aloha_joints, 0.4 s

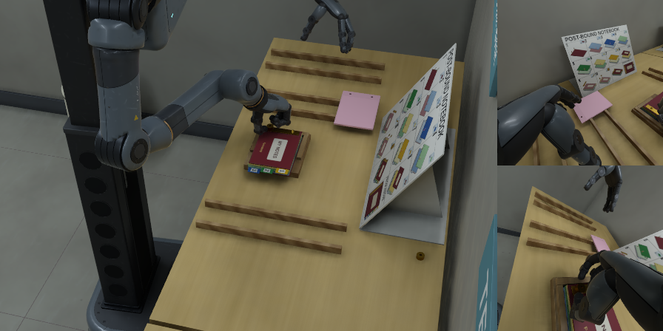R joints -2 25 -65 111 -7 -53 25, 325 51 45, 1 -1 -100, 68 73 0, 13, tips 17 26 108, 26 67 109, 6 44 74, -13 40 67. L joints -17 67 -8 118 85 -43 6, 434 299 159, -17 -45 -88, -96 27 5, 96, tips 17 12 122, 29 -105 124, 6 -107 125, -18 -107 121. Torso joints 850. Base. Camera 552 -1443 1288, -14 73 -67, 98 17 -2
[-0.289, 1.169, -0.136, 2.059, 1.476, -0.749, 0.104, 1.00, 0.017, 0.012, 0.122, 0.029, -0.105, 0.124, 0.006, -0.107, 0.125, -0.018, -0.107, 0.121, -0.032, 0.442, -1.142, 1.937, -0.114, -0.923, 0.435, 0.14, 0.017, 0.026, 0.108, 0.026, 0.067, 0.109, 0.006, 0.044, 0.074, -0.013, 0.040, 0.067, 0.850, 0.000, 0.000, 0.000]

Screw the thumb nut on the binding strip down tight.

[-0.291, 1.169, -0.133, 2.058, 1.481, -0.750, 0.099, 1.00, 0.017, 0.013, 0.122, 0.029, -0.105, 0.124, 0.006, -0.107, 0.124, -0.018, -0.106, 0.121, 0.521, 0.651, -1.378, 1.945, 0.801, -0.766, -0.311, 0.14, 0.017, 0.025, 0.108, 0.026, 0.067, 0.109, 0.006, 0.044, 0.074, -0.013, 0.040, 0.067, 0.850, 0.000, 0.000, 0.000]
